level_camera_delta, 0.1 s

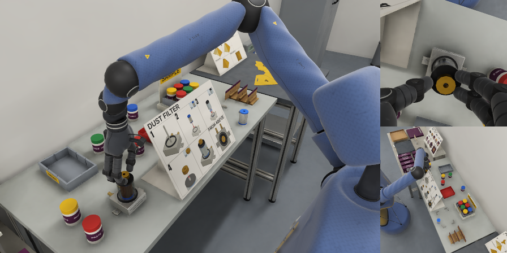R -204 637 667, 0 100 -1, -36 -1 -93, 34, tips 0 -29 177, 15 27 178, -15 27 178. Base. Camera 774, 1 56 83, 100 -1 0

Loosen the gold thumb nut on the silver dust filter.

R500500500500546499499t500500500i500499500m500500500 B500500500
